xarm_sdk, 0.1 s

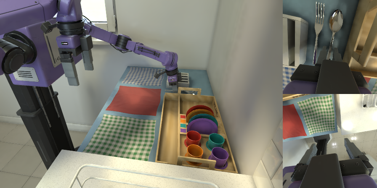R 348 -260 1166, 0 0 -100, 0 -100 0, 94. L 654 195 846, 25 1 -97, 0 -100 -1, 24. Base. Camera 621 -717 1405, -16 83 -54, 98 17 -2
right.set_servo_cartesian([348.1, -260.0, 1166.4, 180.0, 0.0, 0.1])
right.set_gripper_position(850)
left.set_servo_cartesian([653.9, 194.5, 846.0, -179.5, -14.2, -0.2])
left.set_gripper_position(217)
base.move(0.0, 0.0, 0.0)

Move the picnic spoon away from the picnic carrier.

right.set_servo_cartesian([347.8, -260.0, 1166.5, 180.0, 0.0, 0.1])
left.set_servo_cartesian([653.3, 193.3, 836.9, -179.6, -14.3, -0.2])
